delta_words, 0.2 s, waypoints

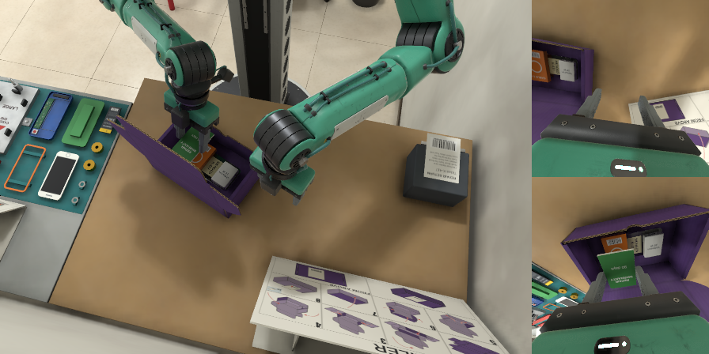R -179 769 407, -16 96 -25, 82 -1 -58, 55. L 18 728 272, 0 100 -1, 82 0 -57, 69. Base. Camera 876, -1 93 38, 100 2 0

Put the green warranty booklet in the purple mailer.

R left 1 down 38 away 3 close 3 L right 0
